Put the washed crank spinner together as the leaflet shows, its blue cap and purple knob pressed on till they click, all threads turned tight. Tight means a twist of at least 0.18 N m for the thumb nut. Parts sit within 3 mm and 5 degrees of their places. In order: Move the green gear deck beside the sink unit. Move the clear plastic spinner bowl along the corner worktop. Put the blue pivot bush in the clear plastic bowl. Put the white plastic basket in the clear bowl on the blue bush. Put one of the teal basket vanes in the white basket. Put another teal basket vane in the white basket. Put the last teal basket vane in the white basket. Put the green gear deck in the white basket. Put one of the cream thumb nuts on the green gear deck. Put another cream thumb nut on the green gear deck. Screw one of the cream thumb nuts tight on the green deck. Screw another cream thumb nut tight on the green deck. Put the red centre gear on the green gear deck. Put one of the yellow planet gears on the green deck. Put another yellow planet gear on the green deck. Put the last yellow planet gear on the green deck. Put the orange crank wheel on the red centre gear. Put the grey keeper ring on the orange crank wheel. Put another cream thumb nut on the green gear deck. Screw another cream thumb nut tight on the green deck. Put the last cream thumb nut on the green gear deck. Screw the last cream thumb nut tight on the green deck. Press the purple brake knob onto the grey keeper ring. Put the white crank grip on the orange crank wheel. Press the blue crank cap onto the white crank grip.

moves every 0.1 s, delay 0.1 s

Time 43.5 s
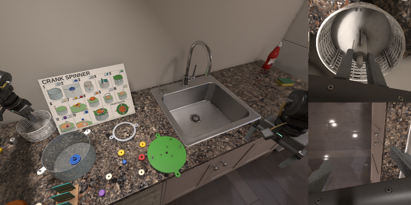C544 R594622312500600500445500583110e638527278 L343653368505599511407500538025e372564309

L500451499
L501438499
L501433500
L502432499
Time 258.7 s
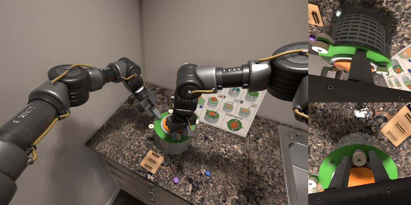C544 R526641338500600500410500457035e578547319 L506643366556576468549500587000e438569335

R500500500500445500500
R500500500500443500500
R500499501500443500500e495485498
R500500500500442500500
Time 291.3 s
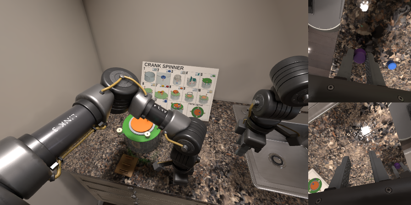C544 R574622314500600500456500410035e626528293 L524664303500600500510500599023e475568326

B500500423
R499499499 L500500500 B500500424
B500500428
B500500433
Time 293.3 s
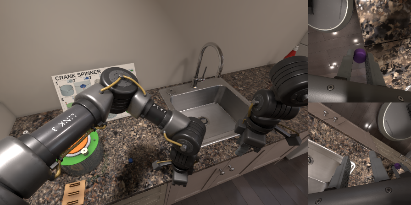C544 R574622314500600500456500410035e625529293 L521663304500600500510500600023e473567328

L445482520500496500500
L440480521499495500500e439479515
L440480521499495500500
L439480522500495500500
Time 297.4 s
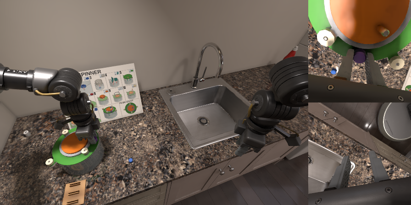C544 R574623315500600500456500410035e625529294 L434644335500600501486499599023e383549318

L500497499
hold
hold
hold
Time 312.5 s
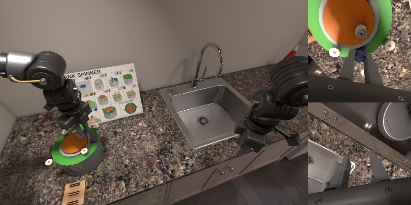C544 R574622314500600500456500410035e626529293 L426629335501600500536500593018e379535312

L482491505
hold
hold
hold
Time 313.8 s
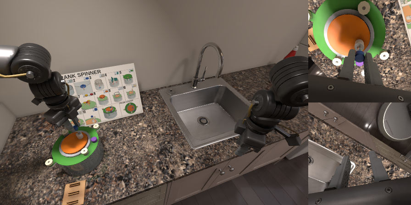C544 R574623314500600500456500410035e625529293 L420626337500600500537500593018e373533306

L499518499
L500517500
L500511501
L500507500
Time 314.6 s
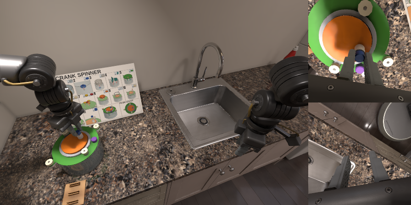C544 R574623314500600500456500410035e626529293 L419633337500600500537500593018e373538308

hold
hold
L500502500
L501503500
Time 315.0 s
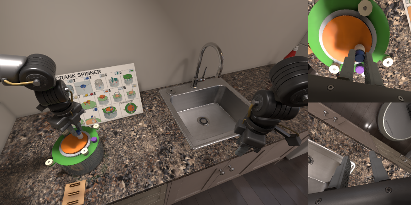C544 R574623314500600500456500410035e626529293 L419633337500600500537500593018e373538308

L501506500
L500509500
L500509500
hold
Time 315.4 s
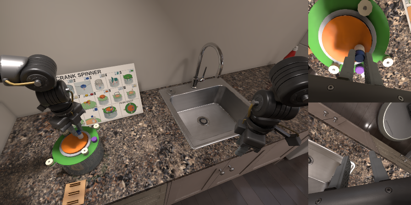C544 R574623315500600500456500410035e625529294 L419634338500600501537500593018e373538309

L500506500
L500503500
L500500500
L500498500
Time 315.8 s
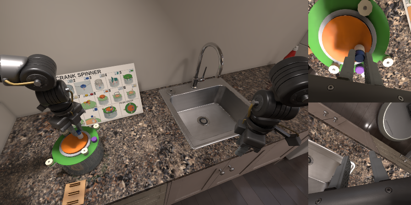C544 R574623314500600500456500410035e626529293 L419633337500600500537500593018e373538308

L500497500
hold
hold
L501498499500500500511
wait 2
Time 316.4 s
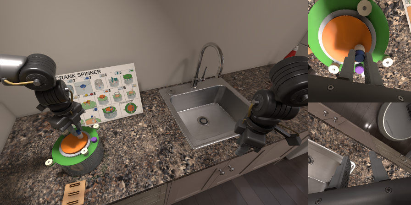C544 R574622314500600500456500410035e626529293 L420633337500600500537500593018e373538308

hold
L504495499
L512486498
L528481495500500500531
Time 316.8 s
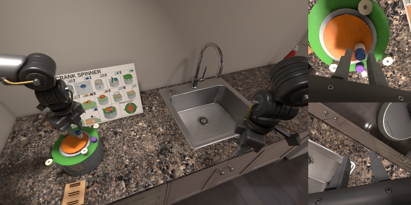C544 R574622314500600500456500410035e626529293 L420632337500600500537500593029e373537308

L548482490e535481521
L562485487
L567485487
L566486487
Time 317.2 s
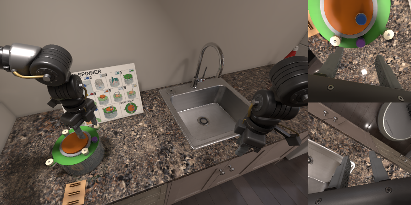C544 R574622314500600500456500410035e626529293 L438625334500600500537500593060e386530316

L564487486e559485521
L556489487e554486515
L544490490e542490509
L528493494e527494504
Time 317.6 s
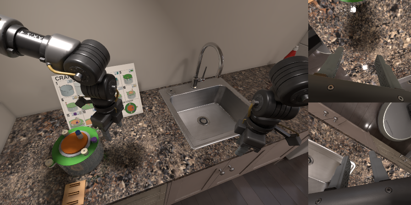C544 R574622314500600500456500410035e625529293 L465619328500600500537500593060e410524325

L513497497
hold
hold
hold
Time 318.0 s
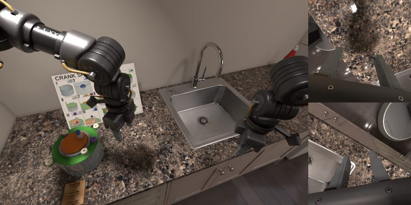C544 R574622314500600500456500410035e625529293 L472617327500600500537500593060e417522326

hold
hold
L501500500
hold
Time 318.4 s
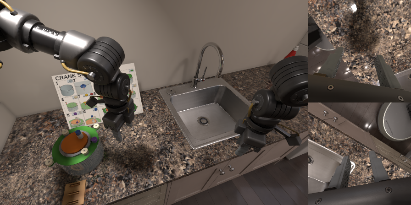C544 R574622314500600500456500410035e626529293 L472617327500600500537500593060e417522326

hold
L500499500
hold
hold
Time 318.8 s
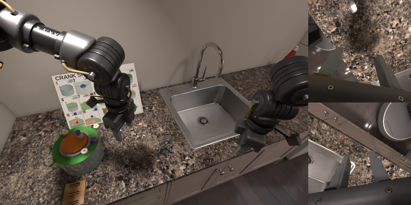C544 R574622314500600500456500410035e626529293 L473617327500600500537500593060e417522326

L500500500
hold
hold
hold
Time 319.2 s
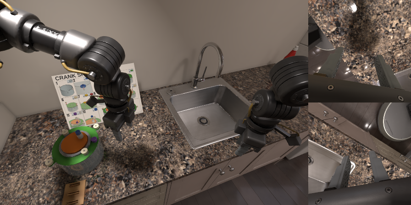C544 R574622314500600500456500410035e625529293 L472617327500600500537500593060e417522326

hold
hold
hold
hold
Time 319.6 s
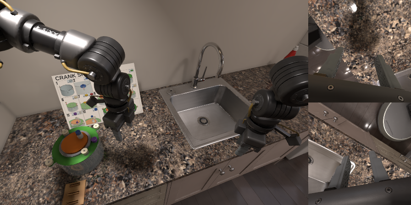C544 R574622314500600500456500410035e626529293 L473617327500600500537500593060e417522326

done
